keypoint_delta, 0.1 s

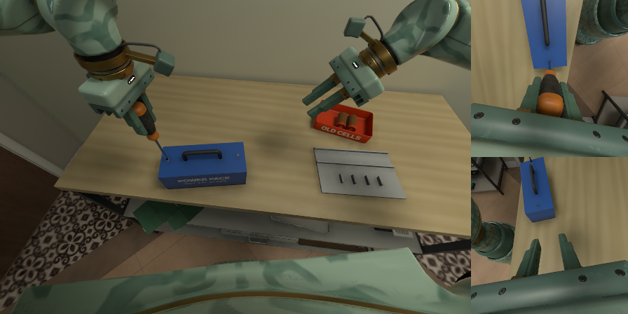R 177 293 329, -65 76 -6, -9 0 100, 30. L -190 284 267, -1 100 1, -25 0 -97, 29. Base. Camera 522, 0 84 54, 100 0 0

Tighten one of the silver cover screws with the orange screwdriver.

R500500500 L500503501499501532502501467
